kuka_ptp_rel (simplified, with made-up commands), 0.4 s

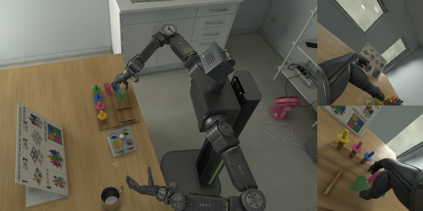R joints 115 67 -122 120 61 -57 63, 511 -269 122, 0 0 -100, 100 0 0, 55, tips 12 5 104, 20 73 105, 6 73 105, -8 34 56, -18 33 50. L joints -65 72 53 119 10 20 156, 450 334 230, 35 -94 0, -94 -35 0, 81, tips 13 10 103, 18 -89 104, 3 -90 105, -11 -90 102, -24 -88 86. Torso joints 713. Base. Camera 504 797 1260, -14 -62 -77, -99 13 8

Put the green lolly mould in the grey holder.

R: PTP_REL {A1 -2.33, A2 -0.14, A3 -0.59, A4 -0.56, A5 -2.67, A6 1.70, A7 1.27}
R: GRIP(55.6)
